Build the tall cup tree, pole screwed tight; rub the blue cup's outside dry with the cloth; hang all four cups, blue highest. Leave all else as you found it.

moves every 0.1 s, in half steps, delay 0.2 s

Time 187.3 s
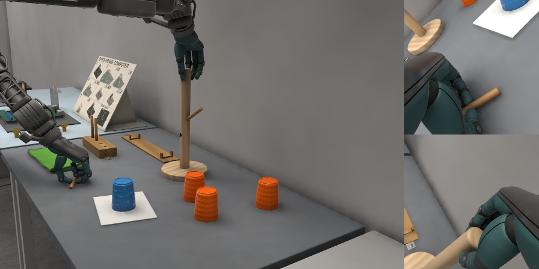C516 R489540549500600500538500592021t515529624i520567625m505563624r488562621e468488437 L412616526500600500400500492000t517466606i519445607m507456573r490460565e328540589

Lm500500497r500500497
L498502498m500500497r500500497
Lt500496499i500503499m500500497r500500497
hold
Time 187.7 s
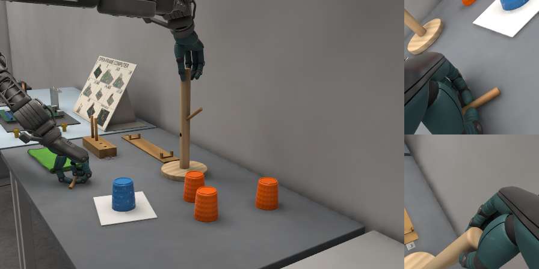C516 R489540549500600500538500592021t515529624i520567625m505563624r488562621e468488437 L412616526500600500400500492000t518465606i519445607m507456569r490460561e328540589

Lm500500497r500499498
hold
hold
Lm500499499r500499499
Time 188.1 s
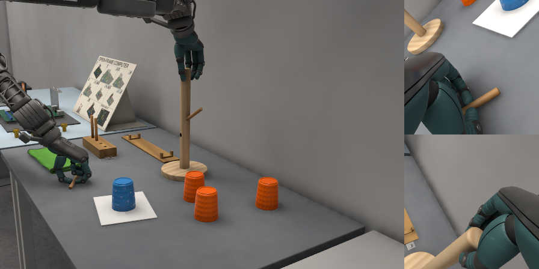C516 R489540549500600500538500592021t515529624i520567625m505563624r488562621e468488437 L412616526500600500400500492000t518465606i519445607m507456565r490459558e328540589

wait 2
L500498500
L500494500
L500488500
L500482500
L500480500
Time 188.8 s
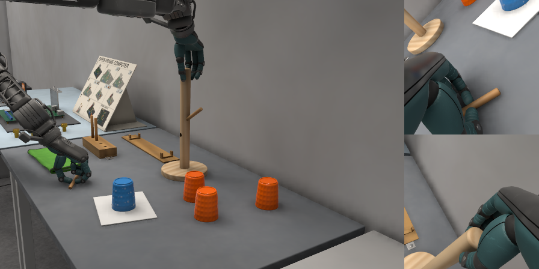C516 R489540549500600500538500592021t515529624i520567625m505563624r488562621e468488437 L411615526500600500400500492000t518465606i519445607m507455564r490458557e328539589

L500480498
L500480500
L500476500
L500452500
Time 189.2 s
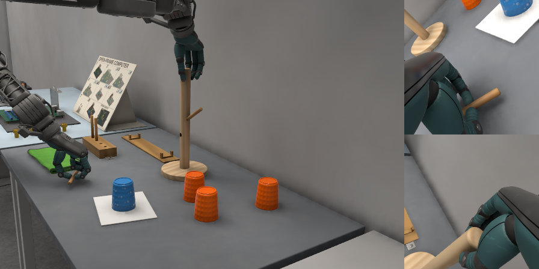C516 R489540549500600500538500592021t515529624i520567625m505563624r488562621e468488437 L411612526500600500400500492000t518465606i519445607m507455564r490458557e328538590

L500428500e507478518
L500422500e509474520
L500436500
L500464500
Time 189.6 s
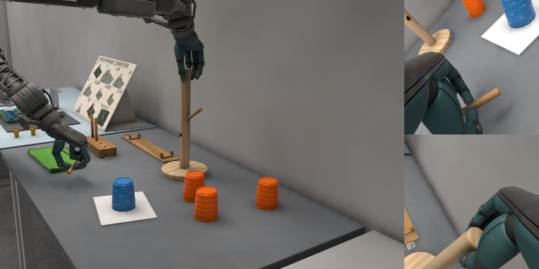C516 R489540549500600500538500592021t515529624i520567625m505563624r488562621e468488437 L412600526500600500400500492000t518465606i519445607m507455564r490458557e328534593

L500486500
hold
hold
L506484504496502496500
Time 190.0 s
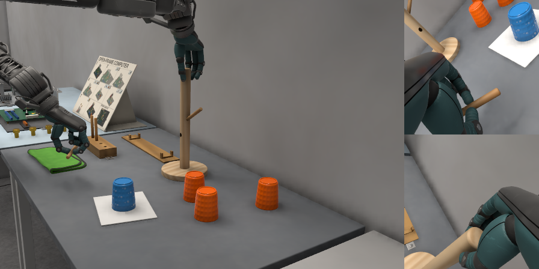C516 R489540549500600500538500592021t515529624i520567625m505563624r488562621e468488437 L411594526500600500400500492000t518465606i519445607m507455564r490458557e329533594

L514468510488506490500
L521450517481508483500
L525446521477510479500
L531450515475510477500
